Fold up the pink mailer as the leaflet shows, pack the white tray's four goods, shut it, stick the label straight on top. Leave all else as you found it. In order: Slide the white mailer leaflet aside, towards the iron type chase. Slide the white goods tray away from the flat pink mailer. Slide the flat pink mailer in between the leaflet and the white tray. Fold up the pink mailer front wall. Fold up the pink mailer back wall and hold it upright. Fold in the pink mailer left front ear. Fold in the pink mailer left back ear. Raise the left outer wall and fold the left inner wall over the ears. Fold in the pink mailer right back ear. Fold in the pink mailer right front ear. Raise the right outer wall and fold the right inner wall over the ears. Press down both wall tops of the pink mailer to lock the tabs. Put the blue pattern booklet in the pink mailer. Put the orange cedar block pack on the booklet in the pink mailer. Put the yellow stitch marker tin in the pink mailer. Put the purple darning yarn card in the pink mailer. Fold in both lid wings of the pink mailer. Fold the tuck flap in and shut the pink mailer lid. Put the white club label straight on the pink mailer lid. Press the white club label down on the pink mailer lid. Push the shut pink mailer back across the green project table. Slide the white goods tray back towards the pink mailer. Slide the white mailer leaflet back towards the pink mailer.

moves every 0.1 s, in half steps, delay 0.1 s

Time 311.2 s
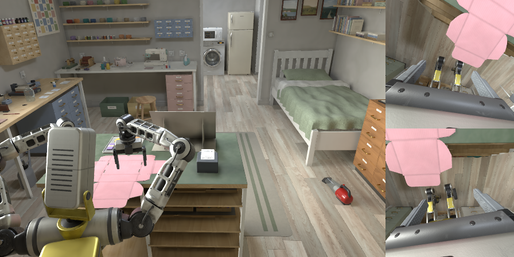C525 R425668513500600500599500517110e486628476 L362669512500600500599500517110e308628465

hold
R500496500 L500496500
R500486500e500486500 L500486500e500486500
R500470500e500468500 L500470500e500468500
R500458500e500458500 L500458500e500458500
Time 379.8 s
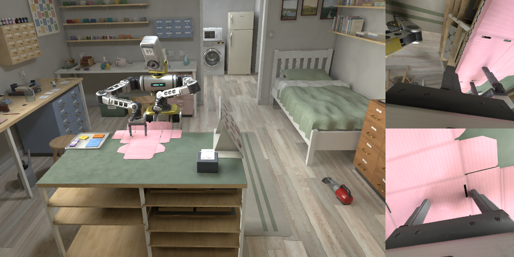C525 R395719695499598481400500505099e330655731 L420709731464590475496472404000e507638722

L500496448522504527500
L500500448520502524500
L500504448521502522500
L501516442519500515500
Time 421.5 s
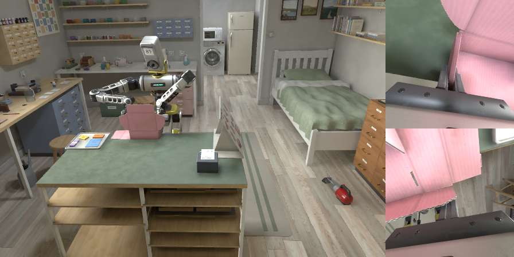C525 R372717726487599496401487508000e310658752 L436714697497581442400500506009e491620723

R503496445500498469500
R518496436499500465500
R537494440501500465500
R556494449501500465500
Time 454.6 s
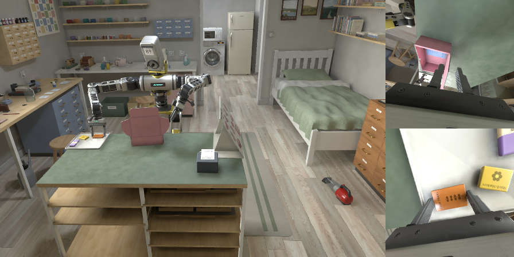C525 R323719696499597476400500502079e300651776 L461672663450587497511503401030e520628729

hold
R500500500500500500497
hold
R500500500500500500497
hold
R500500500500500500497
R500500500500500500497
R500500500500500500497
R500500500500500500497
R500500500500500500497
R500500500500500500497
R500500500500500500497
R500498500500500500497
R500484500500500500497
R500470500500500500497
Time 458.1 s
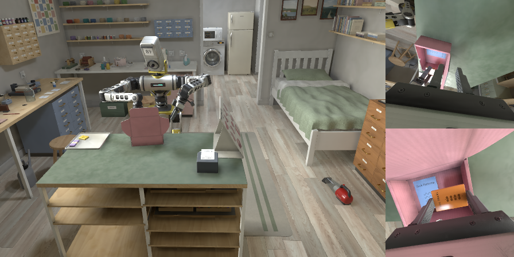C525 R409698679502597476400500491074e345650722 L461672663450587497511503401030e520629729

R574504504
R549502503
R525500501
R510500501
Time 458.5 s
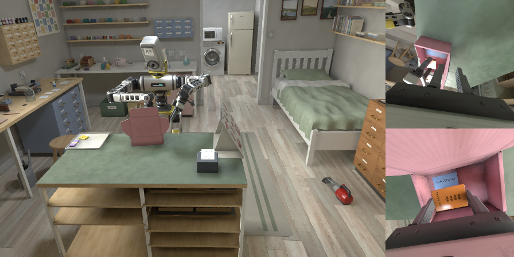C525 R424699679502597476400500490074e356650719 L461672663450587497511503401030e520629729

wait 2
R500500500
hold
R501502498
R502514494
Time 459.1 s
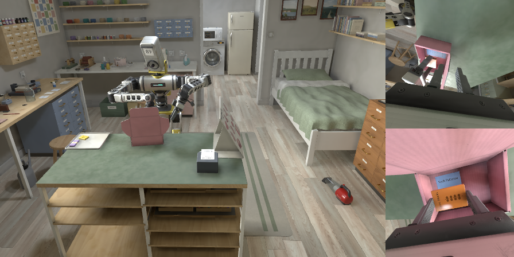C525 R424699679503597476400500490074e356650719 L461672663450587497511503401030e520629729

R500528492
R501552490
R500570492
R499564496
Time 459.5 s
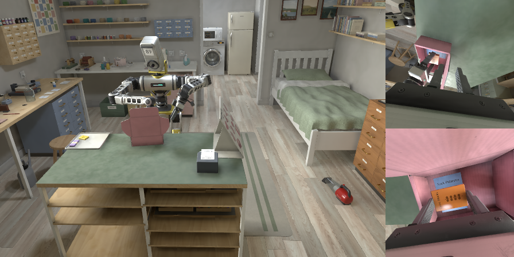C525 R425709677502597476400500490074e357655719 L461672663450587497511503401030e520629729

R501548498
R502532501
R500518500500500500510
R500508500
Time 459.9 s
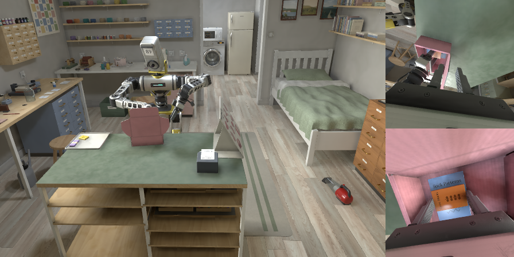C525 R425717677502597476400500490076e357659719 L461672663450587497511503401030e520629729

hold
hold
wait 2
R500480500
R499454502
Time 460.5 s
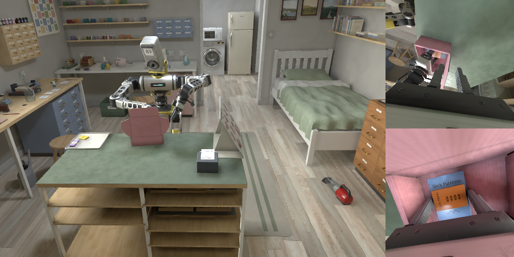C525 R425716677502597476400500490084e357658719 L461672663450587497511503401030e520629729

R498426506
R496412513
R480416521
R457434528500502500500
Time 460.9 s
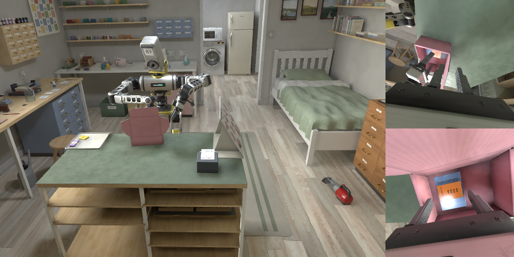C525 R423699680502597476400500490084e354650719 L461672663450587497511503401030e520629729

R431462531500504500500
R414486532500506500497
R404496534500508500500
R397498534502508501500
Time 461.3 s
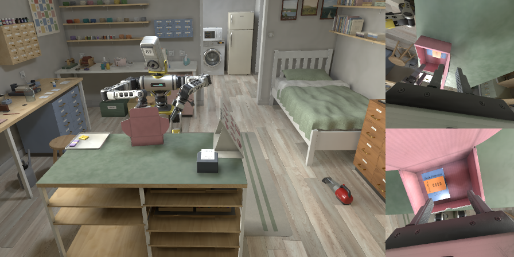C525 R405693687502597475400500494081e337648726 L461672663450587497511503401030e520629729

R395498535502506501500
R395498535502506501500
R397498534499508502500
R396498531499508502497
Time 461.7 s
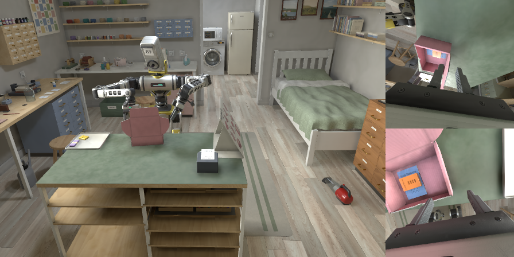C525 R382693695500597475400500500081e318648741 L461672663450587497511503401030e520629729

R395502527502508501500
R392506522502510501500
R392508514500512500500
R391512505500514500500
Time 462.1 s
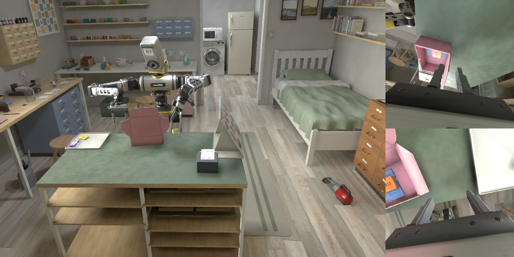C525 R359694700499597475400500507078e305649760 L461672663450587497511503401030e520629729

R391516497502514501500
R393518491501516502500
R393520489499518502497
R392522487500516500500
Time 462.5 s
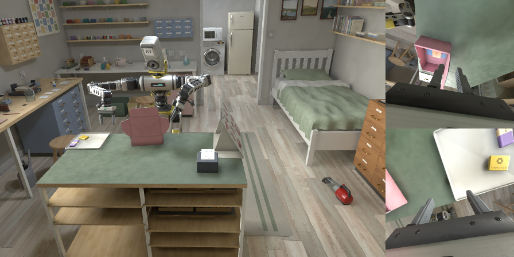C525 R336698698495597476402500519078e301649773 L461672663450587497511503401030e520629729

R392522485500516500500
R394522485499518502500
R394522487499518502500
R398520486500516500500
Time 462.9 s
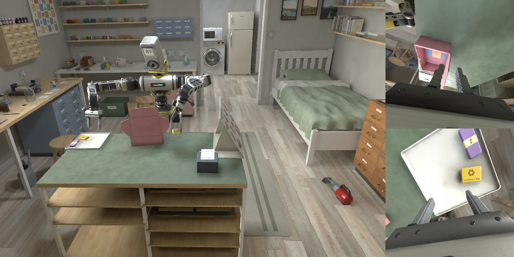C525 R312703695492597477405500531075e300649778 L461672663450587497511503401030e520629729

R420516490500512500500
R448510492498508501500
R474504497
R488502499500502500500
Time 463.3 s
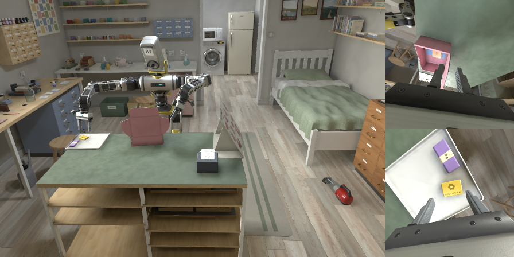C525 R299705694491597477407500537075e300649778 L461672663450587497511503401030e520629729

hold
hold
hold
hold
R499512498
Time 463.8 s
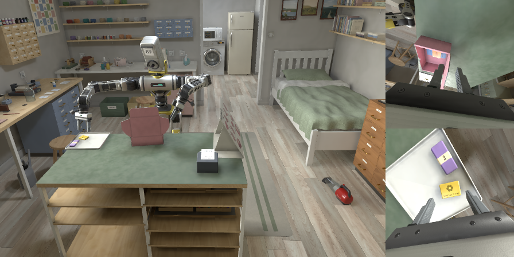C525 R299705694491597477407500538075e300649778 L461672663450587497511503401030e520629729

R498528493
R496540491500502500500
R496544491e502502486
R498538493e501500488
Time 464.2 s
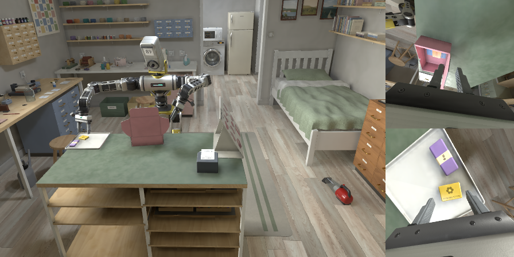C525 R298712692491597478408500538075e300650776 L461672663450587497511503401030e520628729

R498528493
R497522495
R499518498
hold
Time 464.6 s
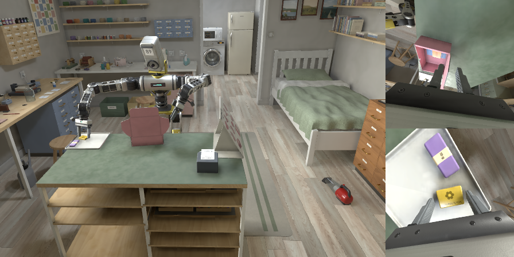C525 R298718691491597478408500538075e301651774 L461672663450587497511503401030e520629729

hold
R500500500500500500497
R500500500500500500497
R500500500500500500497
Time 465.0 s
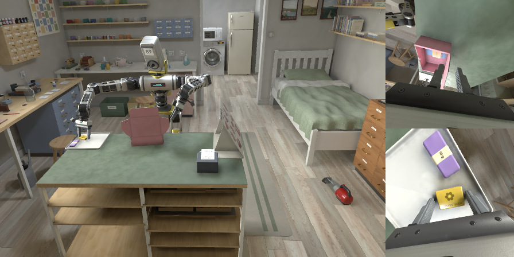C525 R298719691491597477408500538072e301651774 L461672663450587497511503401030e520629729

hold
R500500500500500500497
hold
R500500500500500500497
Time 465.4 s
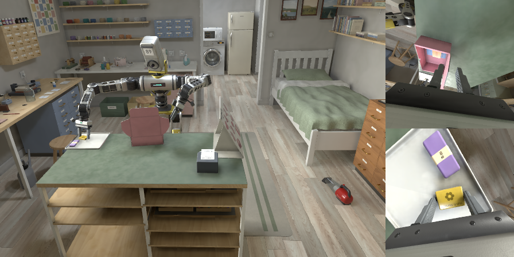C525 R298719691491597477408500538066e301651774 L461672663450587497511503401030e520629729

hold
R500500500500500500497
hold
R500500500500500500497
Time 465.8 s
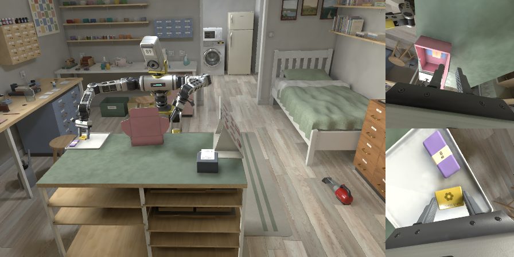C525 R298719691491597477408500538060e301651774 L461672663450587497511503401030e520629729

hold
R500500500500500500497
R500500500500500500497
R500500500500500500497
R500500500500500500497
R500500500500500500497
R500500500500500500497
R500500500500500500497
R500496500500500500497
R500484500500500500497
R501470498500500500497
R511460497500498500497
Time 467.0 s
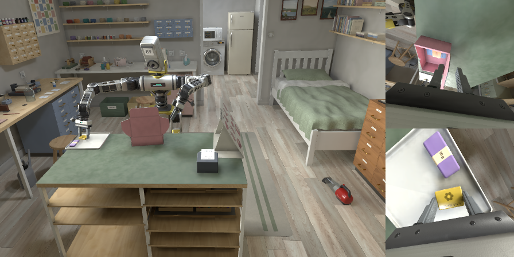C525 R298716691491597477408500538059e300651775 L461672663450587497511503401030e520629729

R524458496500496500497
R546466490499494502497
R566478487500490500497
R584482482500488500497
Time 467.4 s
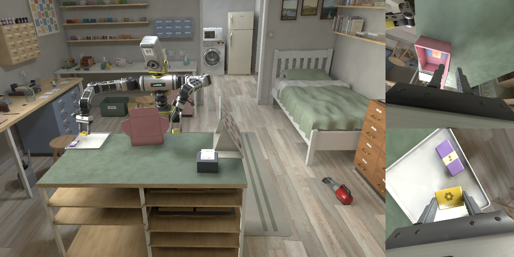C525 R305708689491597477406500535059e301650773 L461672663450587497511503401030e520629729

R593480480500486500497
R599480480500484500497
R599480480500486500500e515492452
R600480478500486500497e520490450
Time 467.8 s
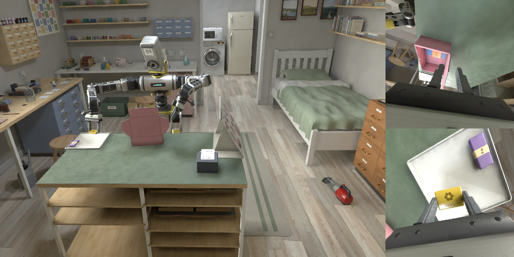C525 R325704685494597476403500525059e304650764 L461672663450587497511503401030e520629729

R601478478501484498497e526498443
R601480480501484498497
R600482482500486500497
R602484485500486500497
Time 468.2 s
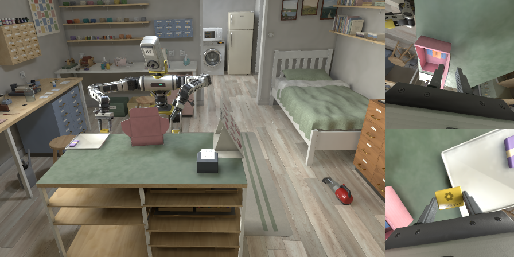C525 R347700680497597476401500514059e310649752 L461672663450587497511503401030e520629729

R601486486500486500497
R603488489500488500497
R604492491500490500497
R603496495501490498497
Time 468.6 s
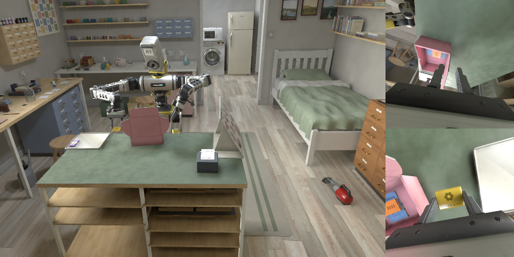C525 R370697678499597476400500504059e320649739 L461672663450587497511503401030e520629729

R602500499501490498497
R603502503500492500497e561492451
R604504506500492500497
R604506506498492499497
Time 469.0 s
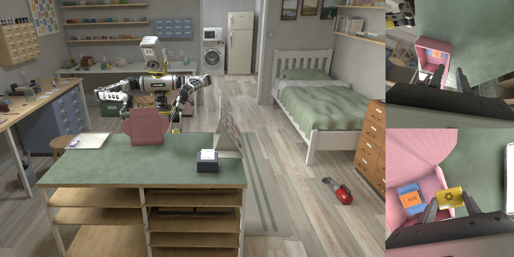C525 R392697678500597476400500497059e333648728 L461673663450587497511503401030e520629729

R602506505498494499500
R602506505501494498497
R598504506501492498497
R576504504
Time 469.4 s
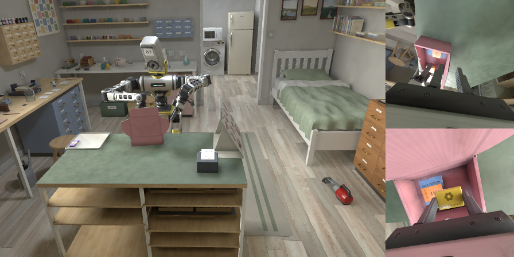C525 R415698679502597476400500492059e350649721 L461672663450587497511503401030e520629729

R549502503
R525502501500498500500
R510500501
hold
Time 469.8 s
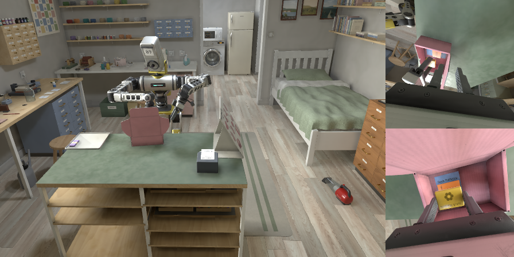C525 R424699679502597476400500490059e356649719 L461672663450587497511503401030e520629729

R500500500
hold
hold
R499520496
R500542494
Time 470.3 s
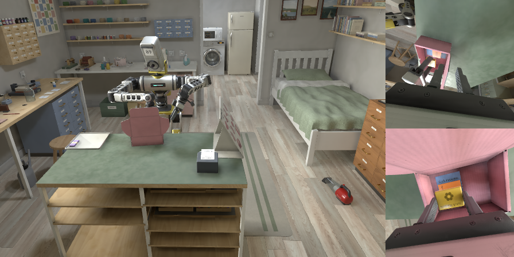C525 R424700679502597476401500490059e356650719 L461672663450587497511503401030e520629729

R501562496
R501566496
R500552500
R500530500500500500510
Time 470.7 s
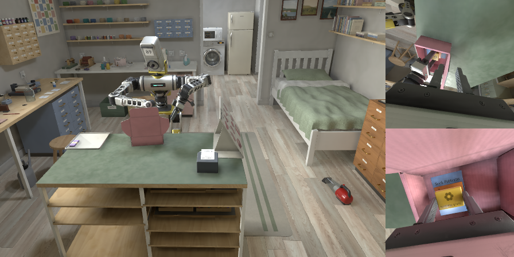C525 R425713678502597476401500490059e357656719 L461672663450587497511503401030e520629729

hold
hold
R500500500
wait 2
R500480500
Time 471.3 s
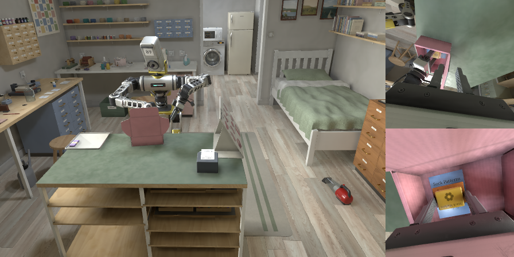C525 R425715678502597476401500490069e357657719 L461672663450587497511503401030e520629729

R499456502
R498428508
R491416516500502500500
R467426514498508501500
